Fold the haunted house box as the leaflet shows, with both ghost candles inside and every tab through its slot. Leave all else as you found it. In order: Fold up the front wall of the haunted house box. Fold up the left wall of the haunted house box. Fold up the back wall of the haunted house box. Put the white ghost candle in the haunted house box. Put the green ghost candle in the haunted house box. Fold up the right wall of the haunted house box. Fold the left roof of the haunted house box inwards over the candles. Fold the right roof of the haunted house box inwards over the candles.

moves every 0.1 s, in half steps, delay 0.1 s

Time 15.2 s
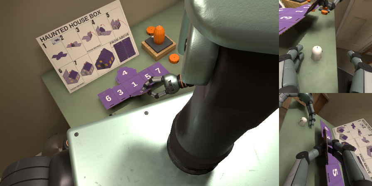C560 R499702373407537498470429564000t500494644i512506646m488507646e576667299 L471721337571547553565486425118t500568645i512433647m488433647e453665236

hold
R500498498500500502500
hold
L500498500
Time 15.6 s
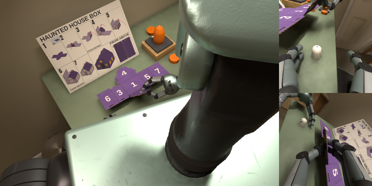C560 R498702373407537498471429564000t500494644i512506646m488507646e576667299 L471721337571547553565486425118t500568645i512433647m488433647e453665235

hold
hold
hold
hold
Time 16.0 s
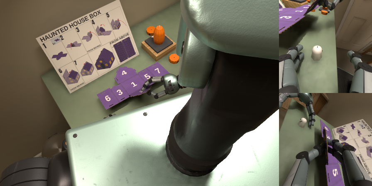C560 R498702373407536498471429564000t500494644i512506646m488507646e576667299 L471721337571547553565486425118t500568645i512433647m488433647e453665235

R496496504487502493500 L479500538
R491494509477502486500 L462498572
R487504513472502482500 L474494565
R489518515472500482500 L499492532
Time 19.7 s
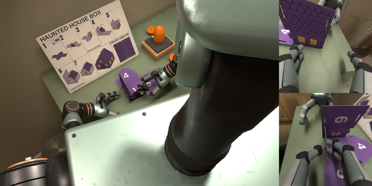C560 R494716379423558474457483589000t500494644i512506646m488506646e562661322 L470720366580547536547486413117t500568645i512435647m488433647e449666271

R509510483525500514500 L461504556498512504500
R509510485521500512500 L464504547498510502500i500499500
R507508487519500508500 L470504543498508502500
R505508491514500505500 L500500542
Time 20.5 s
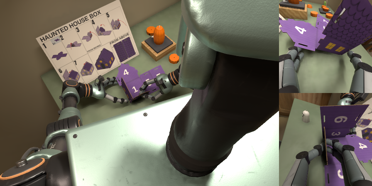C560 R495716376418554483459464584000t500494644i512506646m488507646e567665311 L468721384583549528539486409118t500568646i512433647m488433647e440650304

R491502515470500483500 L500498498500502500500
R491504515468500481500 L501502492506504501500i500501500
R491506515468500481500 L503506488514508505500
R493506511476500484500 L508508481517506507500
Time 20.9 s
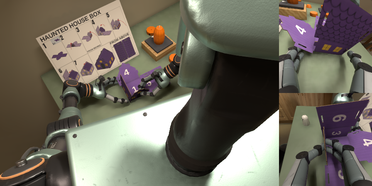C560 R494716380425559469456491590000t500494644i512506646m488507646e561660325 L468722383583549528537491407119t500568645i512432646m488433647e441650303

R498506502489500493500 L515498483512498505500
L527494488508486503500i500502501
L538498499508478503500
R502506496500500498500 L530502503506480501500i500503501
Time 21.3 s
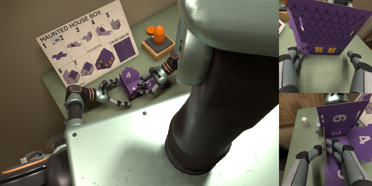C560 R493716381427559466456497590000t500494644i512506646m488507646e560659327 L472721381579550535542498409119t500568645i512431646m488433647e445657293

Ri500475485m500474484 L514502503
Li500504501
hold
Lt500498500
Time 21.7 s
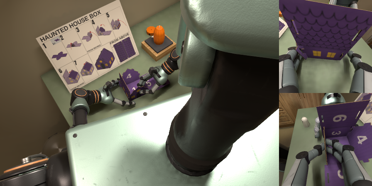C560 R493716381427559466456497590000t500494644i512506646m488506646e559659328 L474722382576549542548499412119t500568645i512433646m488433647e450661288

Lt500495500i500501500m500504499
hold
Lt500496500
Lm500505500
Lt500498500i500501501m500506500
Lm500501501
Lt500498500
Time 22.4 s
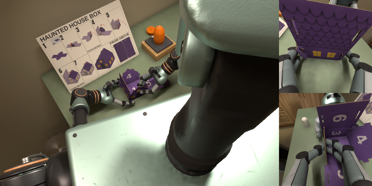C560 R493716381427559466456497590000t500494644i512506646m488506646e559659328 L474722382577549542548500412109t500561646i512432646m488438647e450661288

Lt500498500
Lt500498500i500501500
Lt500499501i500504501m500503500
Lt500492501i500510502m500510501
Lt500483502i500517504m500516502
Lt500479501i500519504m500519502
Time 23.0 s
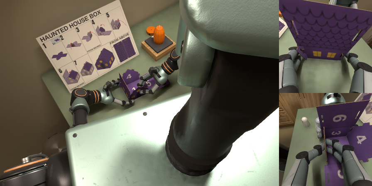C560 R493716381427559466456497590000t500494644i512506646m488506646e559659328 L474722382577549542548500412098t500555647i512439648m488441647e450661288

Lt500482500i500515502m500519501
Lt500483500i500511501m500519501
Lt500483499
Lt500482499
hold
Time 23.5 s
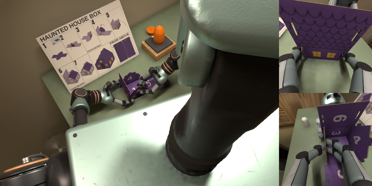C560 R493716381427559466456497590000t500494644i512506646m488506646e559659328 L474722382576549542548500412094t500553647i512442649m488442647e450661288

hold
R501506494
R503506492
hold
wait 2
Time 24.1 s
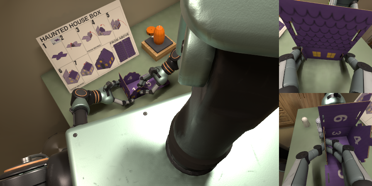C560 R493716381427559466456497590000t500494644i512506646m488507646e559659327 L474722382576549542548500412094t500553646i512442649m488442647e450661288

hold
hold
hold
R500506496
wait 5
R500498498500500500500
hold
hold
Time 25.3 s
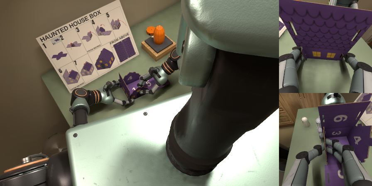C560 R493715381427559466456497590000t500494645i512506646m488507646e559659327 L474722382576549542548499412094t500553646i512442649m488442647e450661288

hold
hold
R500498498
hold
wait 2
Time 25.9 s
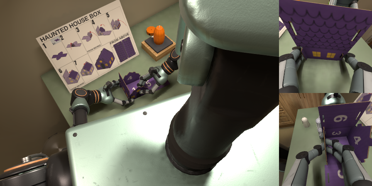C560 R493715381427559466456497590000t500493645i512506646m488507646e559659327 L474722382576549542548499412094t500552646i512442649m488442647e450661288

Rt500525485i500480489m500479488
Rt500510495i500492496m500491496
Rt500499500i500501500m500501500
Rt500498500i500502500m500502500
Rt500497500i500503500m500503500
Rt500497500i500504500m500504500
Rt500488500i500512500m500512500
Rt500480500i500519501m500519501
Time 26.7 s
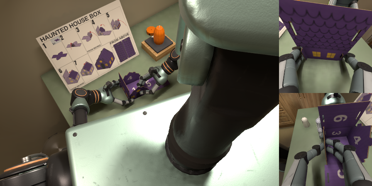C560 R493716381427559466456497590004t500489645i512510646m488511646e559659327 L474722382577549541548500412093t500552646i512442649m488442647e450661288

Rt500478500i500521500m500521500 Li500510501m500520501
Rt500485500i500516500m500515500
Ri500509500m500508500
hold
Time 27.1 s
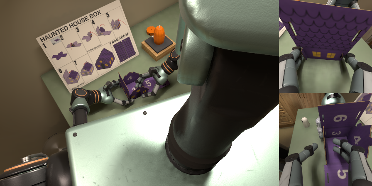C560 R493715381427559466456497590043t500469645i512529646m488530646e559659327 L474722382577549541548500412093t500552646i512442648m488442647e450661288

hold
hold
R504496498
R525484506
R548468516 L502494498
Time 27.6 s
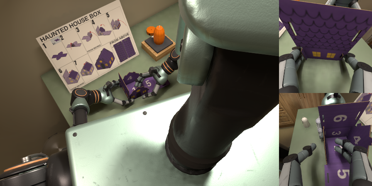C560 R495714381427559466456497590049t500466645i512532646m488532647e561659327 L474722382577549541548500412093t500552646i512442648m488442647e450661288

R556444523 L502478498
R552426521 L502458500
R546438516500502498500 L498444504500500496500
R537470511500502496500 L495442510499498492500
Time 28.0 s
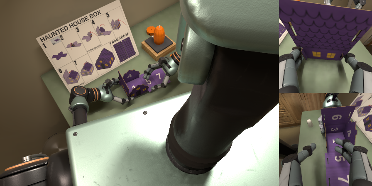C560 R506702386427560467457497590049t500466645i512533646m488532647e569659328 L474715383577549541548499412093t500552646i512442648m488442647e451662286

R523494508499502494500 L493442517497498490500
R507506507500504496500 L495444516497500490500
R500506504 L495462510499500492500
L498482502
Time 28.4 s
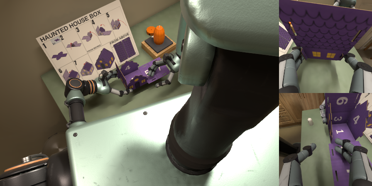C560 R509702388428562468459499591049t500466645i512533646m488532647e570659329 L473705386579545541548495413093t500552646i512442648m488442647e450661287

hold
hold
Lt500482500i500509500
hold
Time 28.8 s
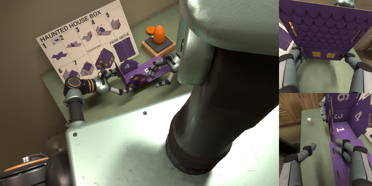C560 R509702388428562468459499591049t500466645i512533646m488532647e570659329 L473704386580544541548494413093t500552646i512442648m488442647e449661287

B499499502
B496494510
B491486523
B485478536
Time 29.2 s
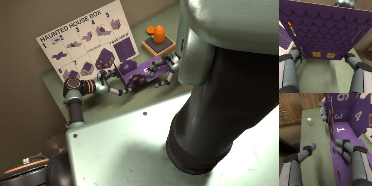C560 R507703387429562466456499590049t500466645i512533646m488532647e571659330 L472704384579544544551494414093t500552646i512442648m488442647e451661284

B480471548
B477466557
B474461565
B472456571
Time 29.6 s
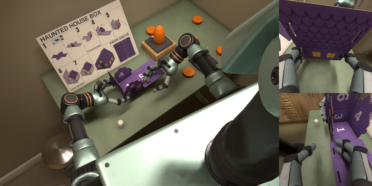C560 R504702378435562455442499582049t500466645i512533646m488532647e575659333 L469704370570544556564494423093t500552646i512442648m488442647e464661269

L498500502 B470452578
B470452579
B470452578
B470453576
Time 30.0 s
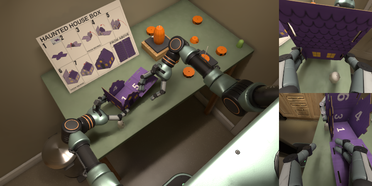C560 R500702369446562443427499569049t500466645i512533646m488532647e579659337 L468704354558544568578494438093t500552646i512442648m488442647e480661256

B472456573
B475461565
B478465558
B482473546
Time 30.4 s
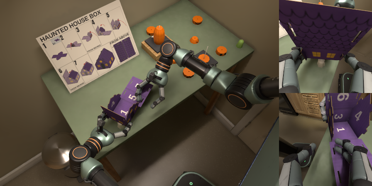C560 R499702358458562433415499552049t500466645i512533646m488532647e582659344 L470704337543544579589494455093t500552646i512442648m488442647e503661243

B486480534
B491487521
R498498496502500500500 L500498496500500500500 B496495509
hold
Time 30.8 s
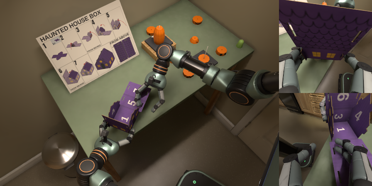C560 R499702354464562430410499544049t500466645i512533646m488532647e583659347 L472704330535544582593494463093t500552646i512442648m488442647e515661239

hold
R502498496
hold
hold
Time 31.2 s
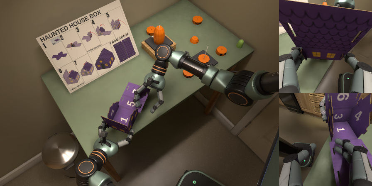C560 R498703353464562430410499544049t500466645i512533646m488532647e583659347 L472704330536544582593494463093t500552646i512442648m488442647e516661238

hold
L500498498
hold
hold
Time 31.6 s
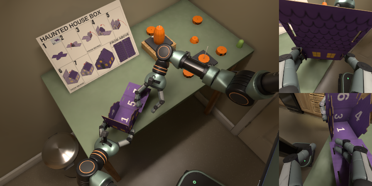C560 R498702353464562430410499544049t500466645i512533646m488532647e583659347 L472704330536544582593494463093t500552646i512442648m488442647e516661238

hold
R491490513507506491500 L481498508500492500500
R480484524517514484500 L457498518500486500500
R469492513520516480500 L446498521500482500500
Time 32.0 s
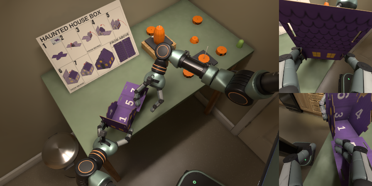C560 R497702355465566434412501547049t500466645i512533646m488532647e583659347 L469704331533544583594494466093t500552646i512442648m488442647e515660238

R463508493520516478500 L446500521500482500500
R456514478520516478500 L446500521500482502500
R453514472520516480500 L446498521500482502500
R450514474520514480500 L447498519500482500500
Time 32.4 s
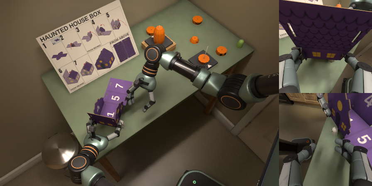C560 R487704354470581450419507559049t500466645i512533646m488532647e572657340 L455705337520544587598494480093t500552646i512442647m488442647e507656243

R446512481520514478500 L448498521500482500500
R444512481520514478500 L446498523500482502500
R446514479518514480500 L450498523500482502500
R467508485513510489500 L471498513
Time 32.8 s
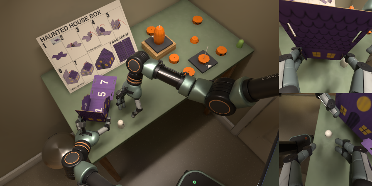C560 R476708350479591464427510568049t500466645i512533646m488532647e559650334 L443705342509544589600495492093t500552646i512442647m488442647e500649248

L492496503500496500500
L504496498
hold
hold
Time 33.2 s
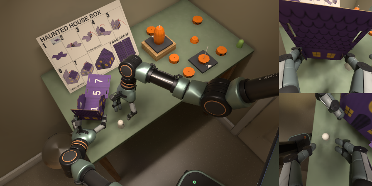C560 R474708349480592467429510569049t500466645i512533646m488532647e557649333 L442705342508544589600495494093t500552646i512442647m488442647e499649248

hold
R490536483498496498500t500505500i500495500m500495500
R483566467498494498500
R487564467m500495500
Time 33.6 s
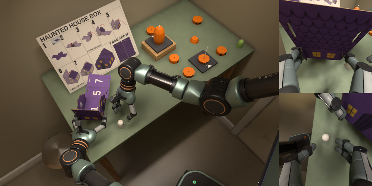C560 R472716346482592465427511567043t500469645i512530647m488530647e554647334 L442705342507544589600495494093t500552646i512442647m488442647e499648248

R492536481t500505500i500495500m500495500
R497526486t500505500i500495500m500495500
R499522488t500505500i500495500m500495500
R501514492t500505500i500495500m500495500
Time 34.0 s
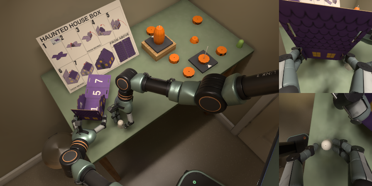C560 R471723343482592465427511567032t500475645i512524646m488524647e552644334 L442705342508544589600495494093t500552646i512442647m488442647e499649248

Rt500505500i500495500m500495500
Rt500505500i500495500m500495500
Rt500500501i500495500m500495500
Rt500499500i500495500m500501500
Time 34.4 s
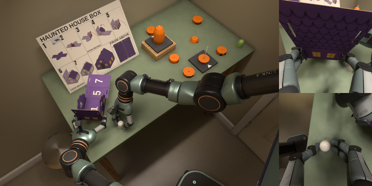C560 R470724343482592465427511567025t500478646i512520647m488521647e551644334 L442705342508544589600495494093t500552646i512442647m488442647e499648248

Rt500504499i500499500m500498499
Rt500510496i500497498m500495498
Rt500515495i500494497m500491497
R504494500t500510497i500494498m500493498
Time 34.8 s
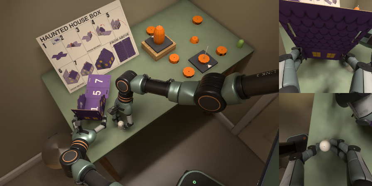C560 R470724343482592465427511567024t500479645i512519647m488520647e551644334 L442705342508544589600495494093t500552646i512442647m488442647e499648248

R502472500i500493498m500492498
R502452504500502500500 L504496500
R506452528500514500500t500509497 L510496501498502500500
R513462553500528500500 L514496503498504500500
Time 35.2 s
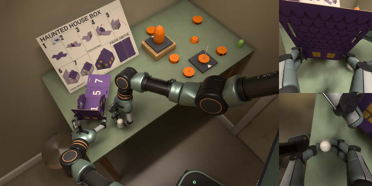C560 R470718344481592465428511568023t500480645i512519646m488520647e553646333 L442705342508544589600495494093t500552646i512442647m488442647e499648248

R514468569500536500500i500492498 L516498505496504500500
R510466569498536500500t500510497 L517498507496504500500
R508458570500538500500m500491497 L519498506496506500500
R506454564500536500500i500492497 L516498505
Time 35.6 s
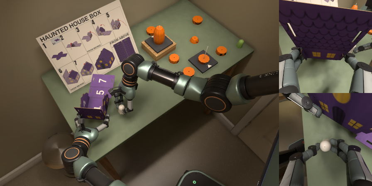C560 R472710360472592472451511586023t500480645i512519647m488520647e559649338 L446705344511547588599494490093t500552646i512442647m488442647e500649249

R500450562500536500500 L516496503498504500500
R494446563500536500500 L516498503496506500500
R487448553500536500500 L516496505496506502500
R480454546500536500500 L514496505496504502500
